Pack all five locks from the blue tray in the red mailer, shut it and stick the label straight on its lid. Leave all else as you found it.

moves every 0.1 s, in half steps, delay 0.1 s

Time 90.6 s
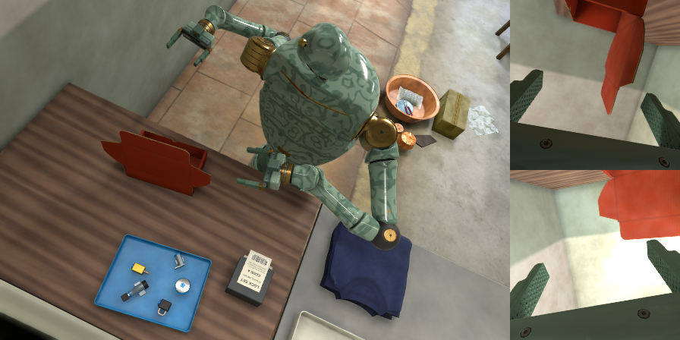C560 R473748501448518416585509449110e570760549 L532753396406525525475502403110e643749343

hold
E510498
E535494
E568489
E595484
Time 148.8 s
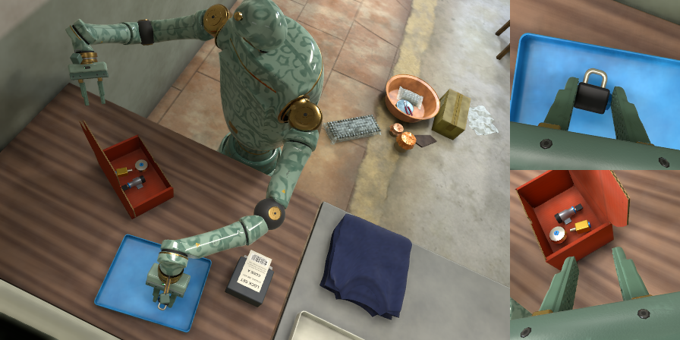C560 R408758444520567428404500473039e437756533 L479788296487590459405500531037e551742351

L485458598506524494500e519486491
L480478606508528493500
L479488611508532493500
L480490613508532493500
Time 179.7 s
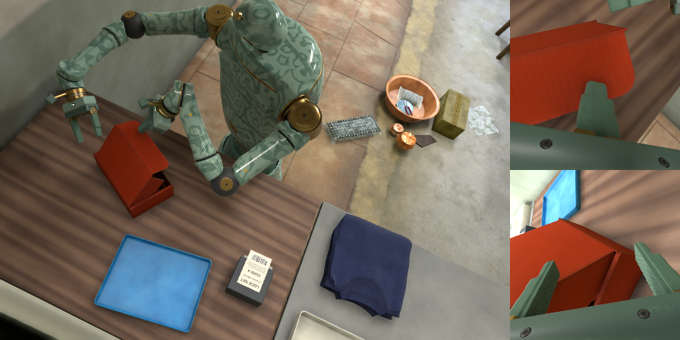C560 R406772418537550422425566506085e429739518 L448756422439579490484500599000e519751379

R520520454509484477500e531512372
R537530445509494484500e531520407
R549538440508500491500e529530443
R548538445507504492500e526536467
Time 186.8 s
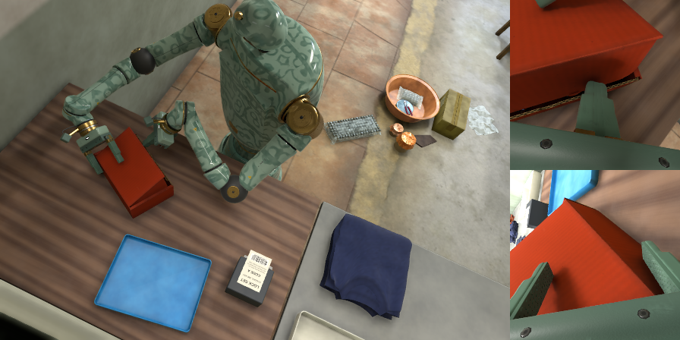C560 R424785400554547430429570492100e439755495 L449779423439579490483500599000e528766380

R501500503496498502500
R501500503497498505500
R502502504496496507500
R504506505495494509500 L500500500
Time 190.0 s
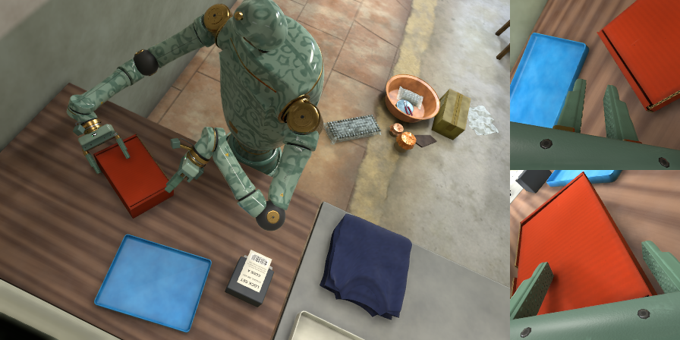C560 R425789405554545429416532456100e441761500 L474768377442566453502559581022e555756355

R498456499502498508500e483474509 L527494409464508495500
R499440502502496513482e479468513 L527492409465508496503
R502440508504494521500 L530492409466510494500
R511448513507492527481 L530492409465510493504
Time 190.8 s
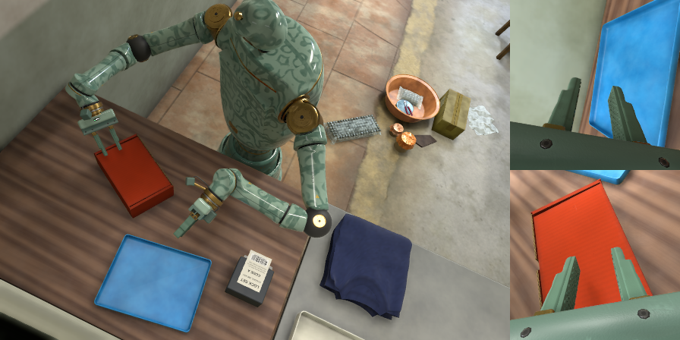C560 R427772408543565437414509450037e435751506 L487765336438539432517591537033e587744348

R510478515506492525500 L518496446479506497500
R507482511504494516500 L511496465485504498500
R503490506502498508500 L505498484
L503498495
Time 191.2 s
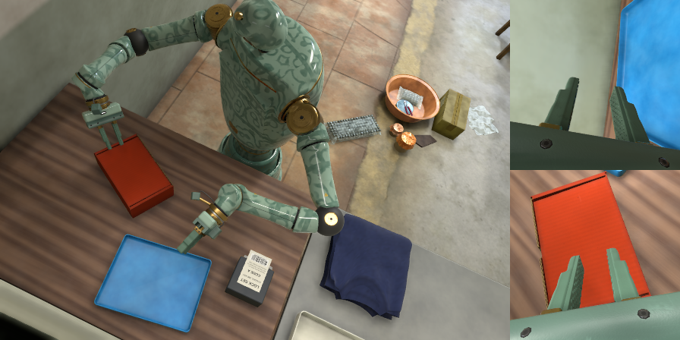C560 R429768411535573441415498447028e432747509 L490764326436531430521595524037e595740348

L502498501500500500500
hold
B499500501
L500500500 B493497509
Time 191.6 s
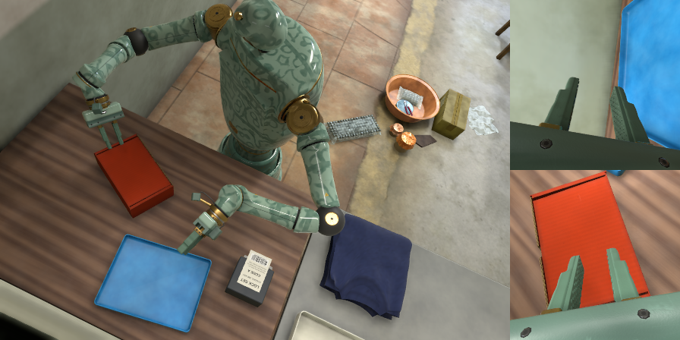C560 R429767411534574442415497447028e432746509 L490764325436531429521595523037e595740348

B481491525
B468485543
B458479557
B453475565
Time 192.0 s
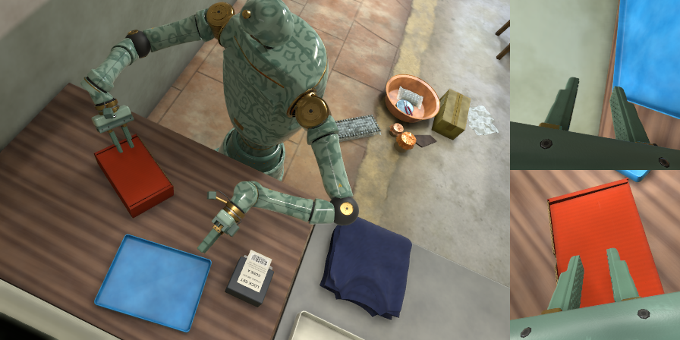C560 R441767409539574445420497440028e435746508 L509764328443531424519595525037e608740358

B451475566
B455478560
B462482550
B473488537
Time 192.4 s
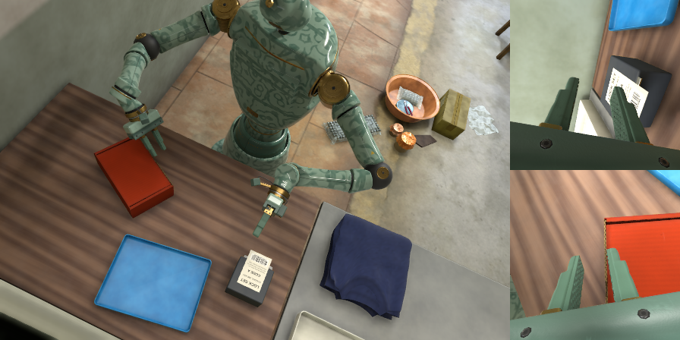C560 R466767409548574453433497426028e442746504 L549764342458531415514595528037e641740389

B486494519
hold
hold
hold
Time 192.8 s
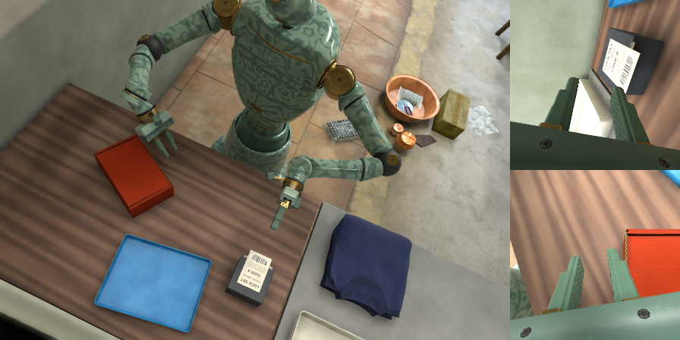C560 R473767409551574456437497423028e445746503 L559764347462531413512595528037e651740403

hold
hold
hold
L499514496
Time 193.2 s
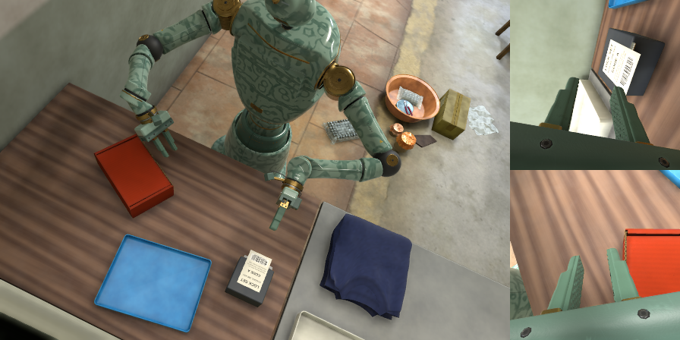C560 R473767409551574456437497423028e445746503 L558764347462531413512595528037e651740402

L498532491
L495554486
L494572478500498500500
L491580471
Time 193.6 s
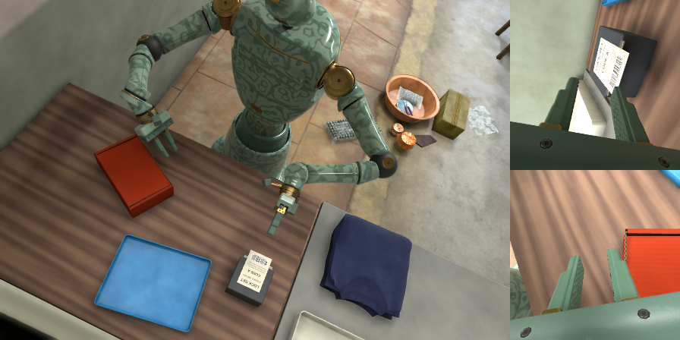C560 R473767409551574456437497423028e445746503 L557773344462531413512595528037e649742402

L488576465500498500497
L484552458
L480520453500500500493
L483502459
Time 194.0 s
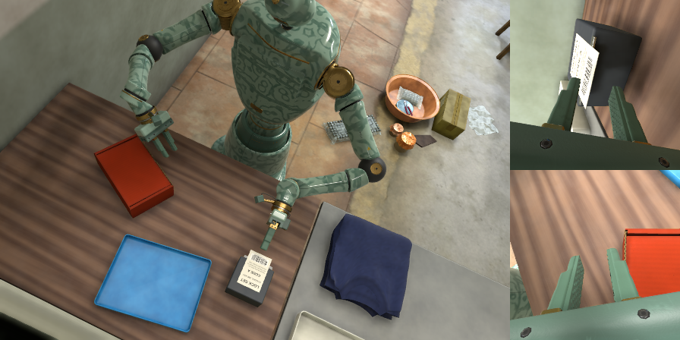C560 R473767409551574456437497423028e445746503 L554786335463531412512595528028e643750402

L488496468e480494489
L493496482
L498496494
hold
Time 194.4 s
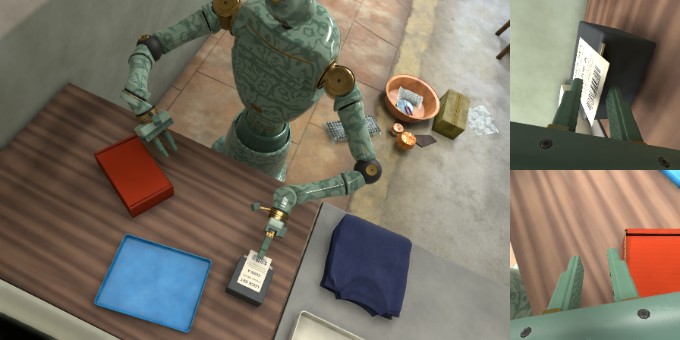C560 R473767409551574456437497423028e445746503 L552786329463531412512595529028e639750399

L501498502500500500472
hold
hold
hold
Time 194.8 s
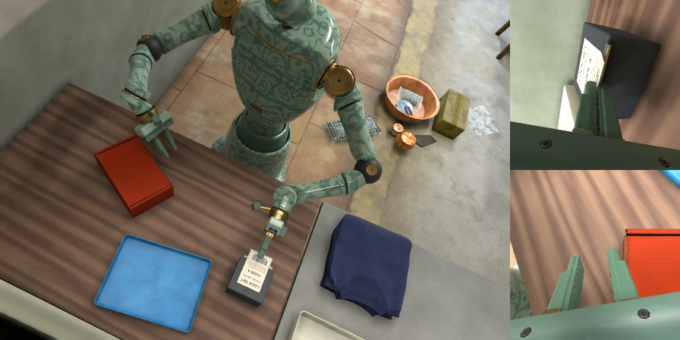C560 R473767409551574455437497423028e445746503 L552784329463530412511596527000e639750399

L500512503503500497500
hold
hold
L501496504
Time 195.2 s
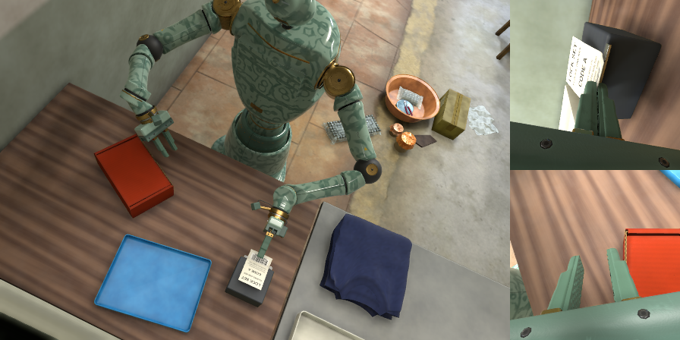C560 R473767409551574456437497423028e445746503 L552784329463529411511596527000e639750399

L502478506
L501452507
L498438510
L483436523502502499500
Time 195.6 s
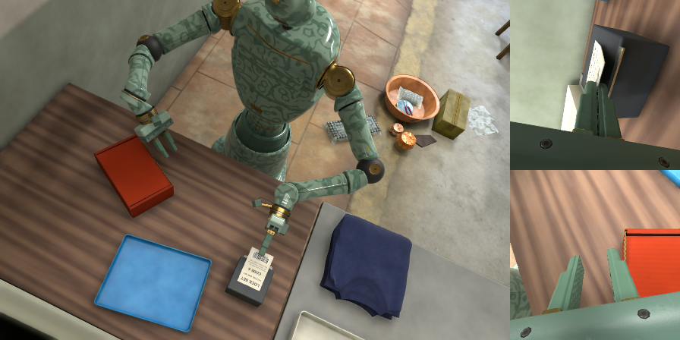C560 R473767409551574456437497423028e445746503 L552778330463531412512595528000e640748399

L462440533500506500500
L439462548500510500500
L421482558502512499500e451510484
L409494563502512499500e439516485
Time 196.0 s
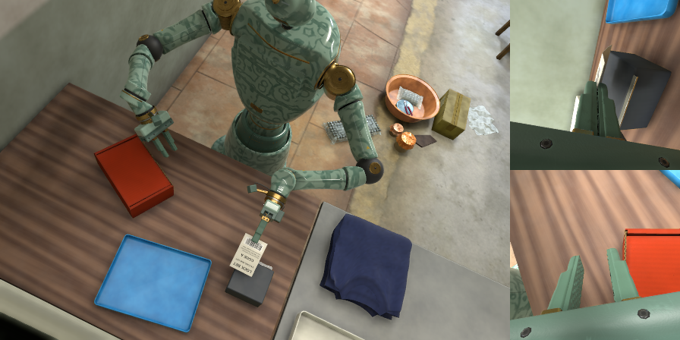C560 R473767409551574456437497423028e445746503 L542768339459531414514595528000e638746397

L406498566502514499500e431520488
L408498567503514500500e430524492
L408498567501514502500e427522495
L406498566500514500500
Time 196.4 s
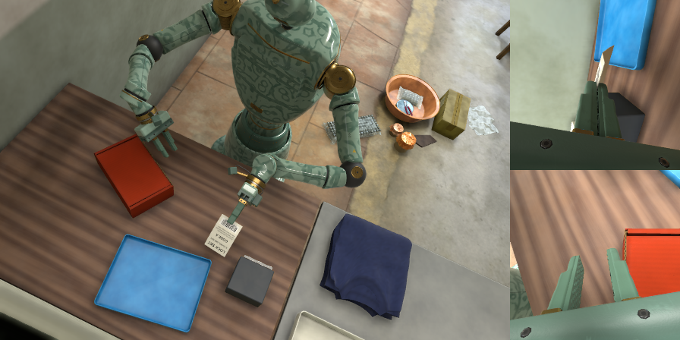C560 R473767409551574456437497423028e445746503 L523768353451533419518594528000e624750395

L406498566502514499500
L408498567502514499500
R498498501 L409496566502514499500e419510507
R486498502500502500500 L409498566502514499500e417504511
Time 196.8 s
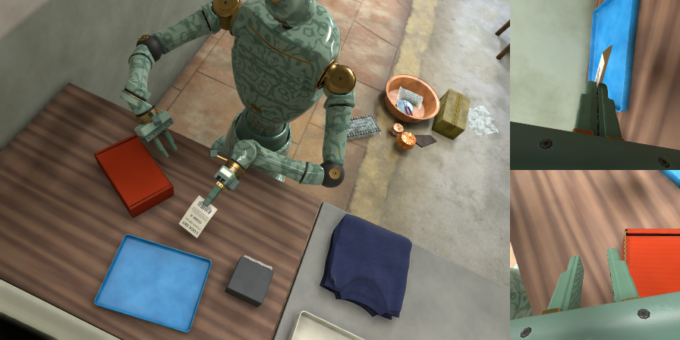C560 R473767409551574456437497423028e445746503 L502768367443534425521594527000e607754395

R470498502500506500500 L409498566502512499500e418504516
R450498504500512500500 L407498570503514500500e418502521
R433500505500516500500 L410498568503514500500e420500524
R415498506500518500500 L409496566500514500500e420496530
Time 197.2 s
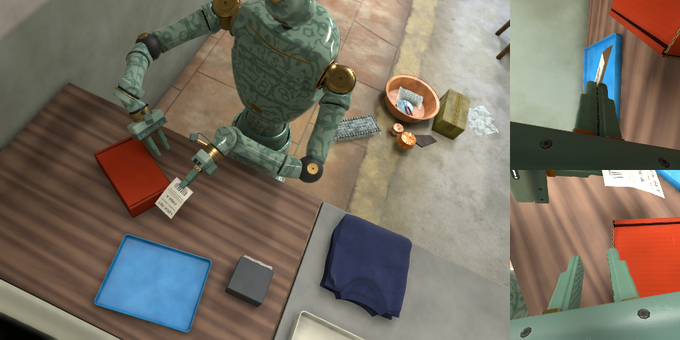C560 R467767409549574454433497426028e444746504 L485768379438536430524593526000e589755399

R406500505500520500500 L409498566500514500500e421492534
R399498506500522500500 L409498569502514499500e421488537
R403500508500520500500 L412498566502514499500e425486539
R412498505500518503500 L418498561502514499500e432486541
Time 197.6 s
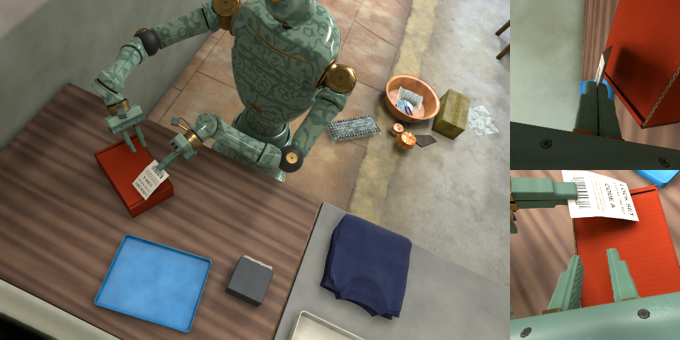C560 R445767411541574446422498437028e442744508 L463767395431537438528593524000e572753406

R426498503500516503500 L430496553503512500500e444484539
R447498504500514500500 L449496539501508502500e460486530
R466498503500508500500 L469498525500506500500
R483498502 L486500512
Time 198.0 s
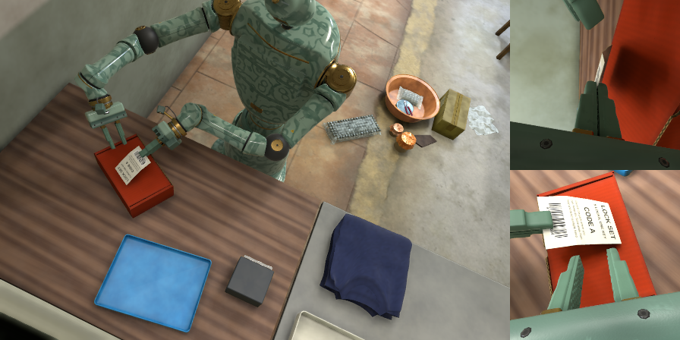C560 R430767412535574443416498446028e441741507 L449767405427537443530593523000e559750414

R496498501498502501500 L495498504
hold
hold
hold
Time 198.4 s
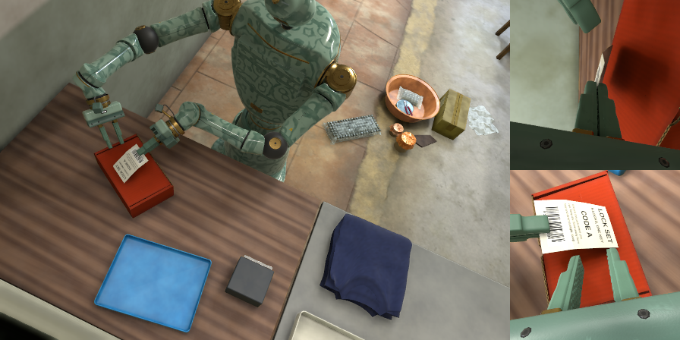C560 R429767412534574442415497447028e441741508 L448767405426538444530593523000e558750415

hold
R502498499
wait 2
R503498500
hold
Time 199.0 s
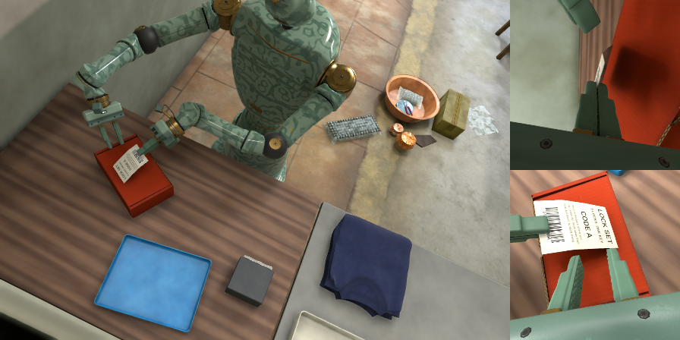C560 R429767411534574442415497447028e441741507 L448767405426538444530593523000e558750415

hold
L503514500
L503528500
L505536503
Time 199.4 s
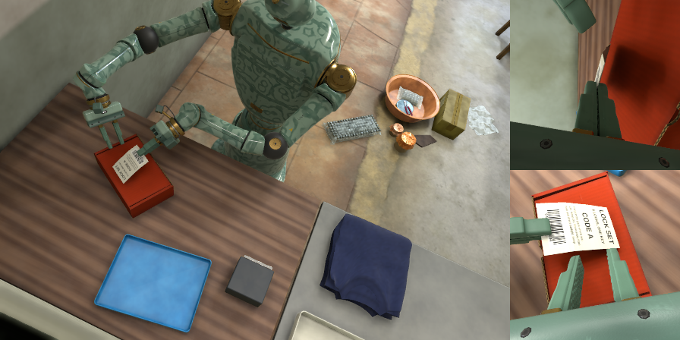C560 R429767411534574442415497447028e441741507 L448769405426538444530593523000e558750415

R502500499 L508536506
R508506491 L511534509
R515514481 L511530509
R525524470 L512528508
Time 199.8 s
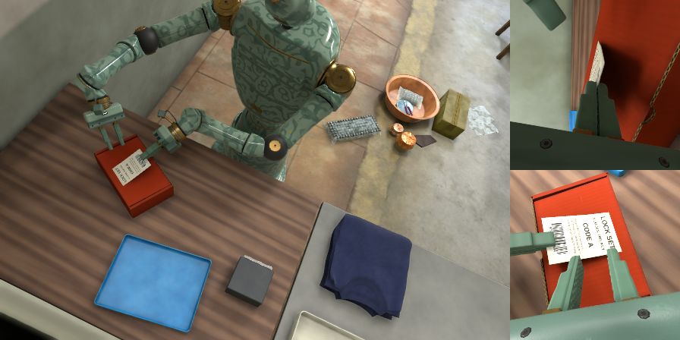C560 R430768411534574442415497447028e442741507 L449776406426538444530593522000e559754416

R529530464 L511524506
R531534460 L507520505
R530534461 L503516503
R526534466 L503508503
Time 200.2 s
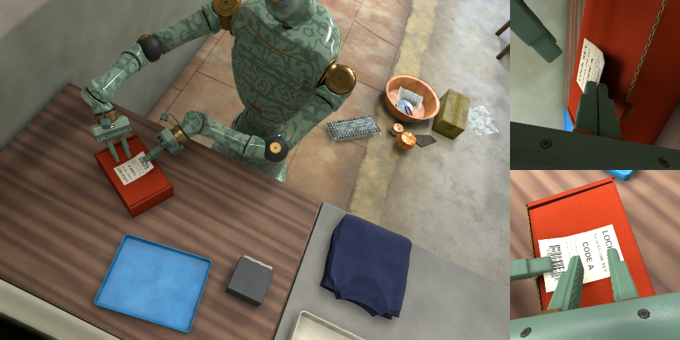C560 R436775402534574442416497446028e445744501 L451782407426538444530593522000e561757417

R520534474
R511530488
R506528495
R500524500
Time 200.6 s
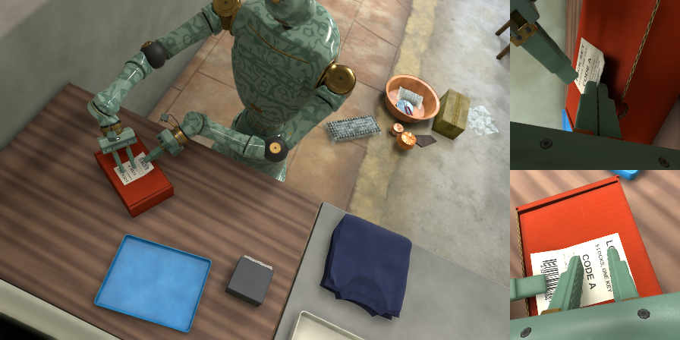C560 R439782397534574442416497446028e449746496 L451783407426538444530593522000e561758417

R501520502
R501512502
hold
hold
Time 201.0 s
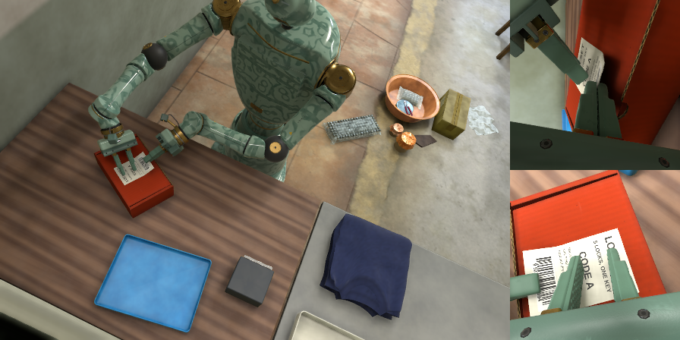C560 R439785397534573441416497447028e450748496 L451783407426538444530593523000e561758417

L501494502500500500512
L503490503
L512488511
L524492519e514504488
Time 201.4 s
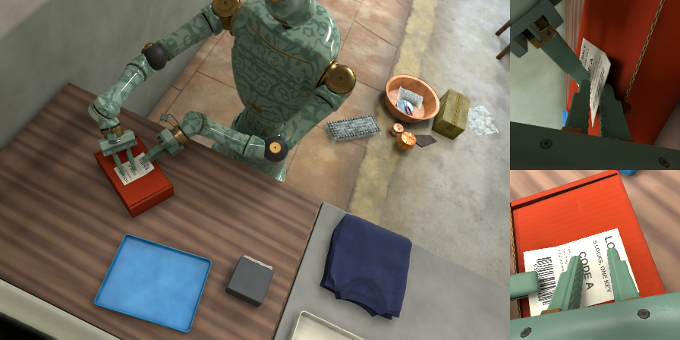C560 R439785397535573441416497447028e450748496 L451782407426538444530593522012e561758417

L526488520505500496500
L511488506509500489500
L491488492512500484500
L476490481513500481500
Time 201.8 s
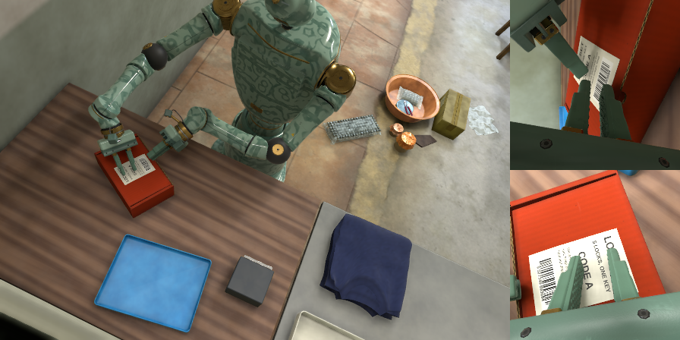C560 R439785397534573441416497447028e450748496 L455780410428544446535590526012e562757415

L476502481511500485500
L484514488
L491520492503500497500
L495520494
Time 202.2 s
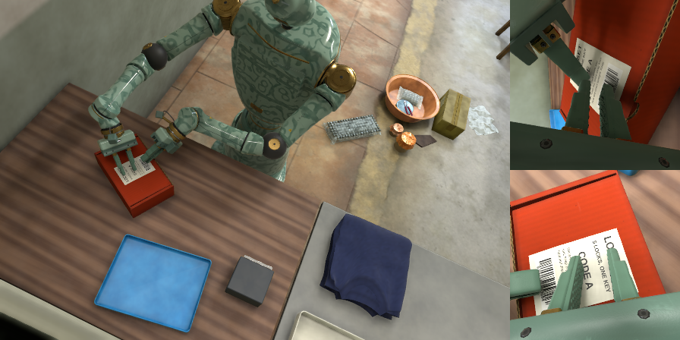C560 R439785397534573441415497447028e450748496 L450781407432553449542585532012e558753417

hold
L499508498
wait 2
R495492504 L502492499
R488478511503500500503 L507474499
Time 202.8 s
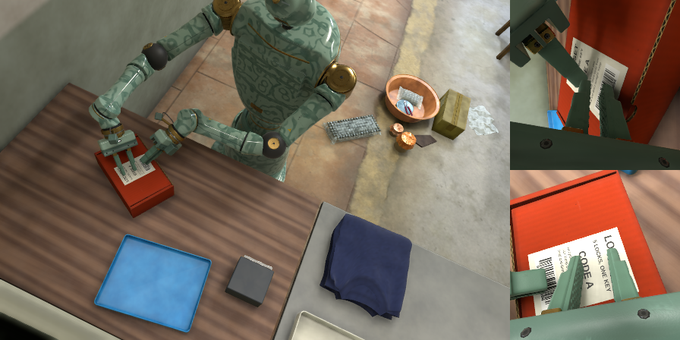C560 R439785397534574442416497447028e450748496 L450782407432553449542585532012e557753417

R480456523 L516448494
R475440535500500500521 L526430488
R470438548 L538428467
R466440559500500500529 L547432448500500500529e540470452
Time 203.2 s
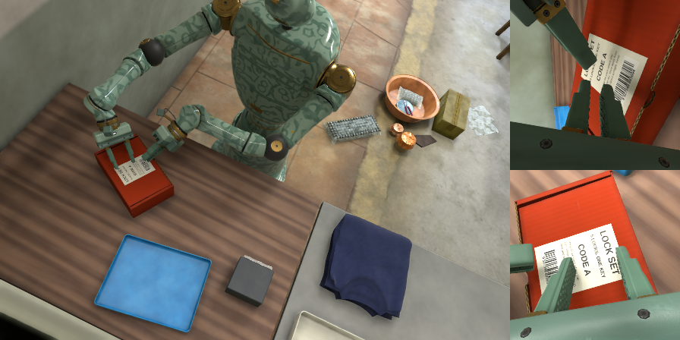C560 R435778402534574442415497447052e447745499 L453773405432553449542585532012e560751414

R467442569 L555438436e550470448
R469444577500500500521 L558444433500500500540e557472450
R471452573 L558456436500498500540
R476460561500498500509 L550468445499498498540
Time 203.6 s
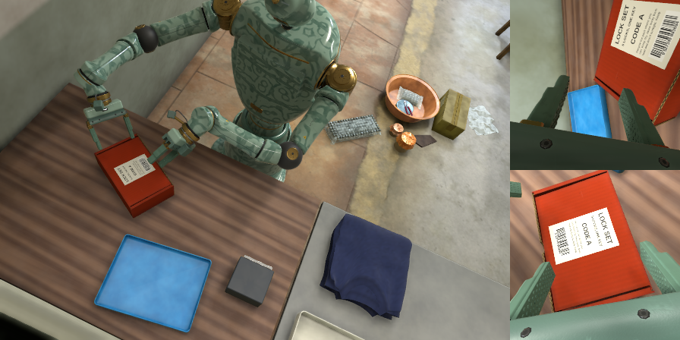C560 R428765416533574442415497447101e440741512 L464760393432553449542585532067e570745403

R483470544 L540478457499500498529
R488480529 L527486474
R495490515 L515494487
L505498496
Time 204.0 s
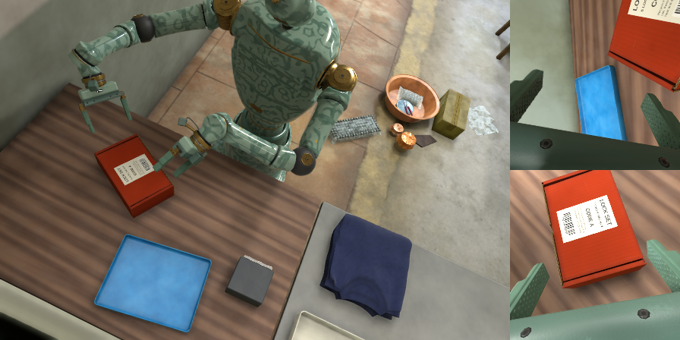C560 R424759426533574442415496447110e437739519 L473755384433553449543585532110e579742398

hold
hold
R501498502
hold
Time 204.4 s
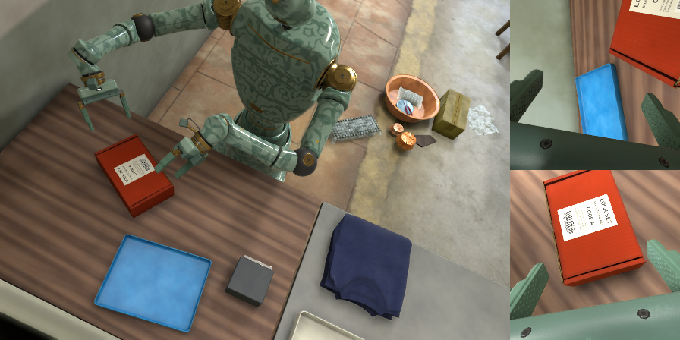C560 R424758426534574442415497447110e437739520 L473754383433553449543585532110e579742397

hold
hold
hold
hold
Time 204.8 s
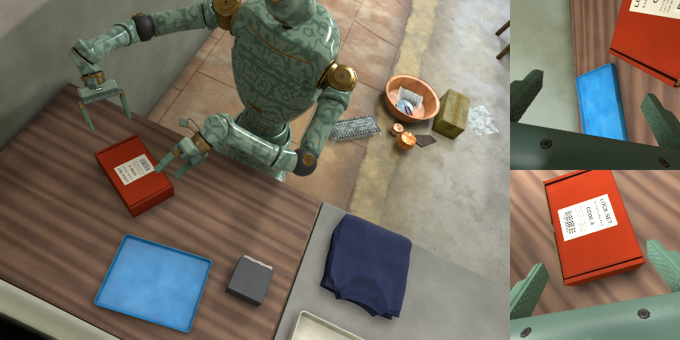C560 R424758426534574442415497447110e437739520 L473754383433553449543585532110e579742397

hold
hold
hold
hold
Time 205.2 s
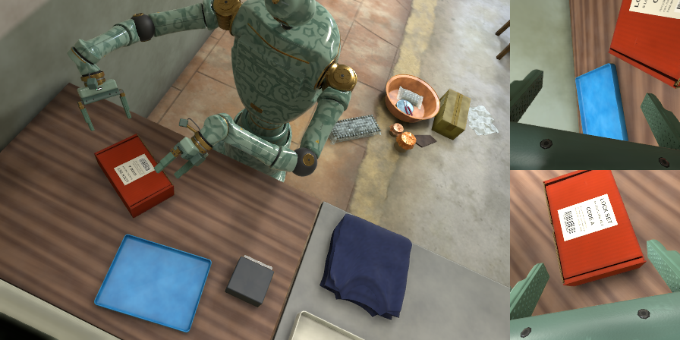C560 R424758426534574442415497447110e437739520 L473754383433553449543585532110e579742397

done
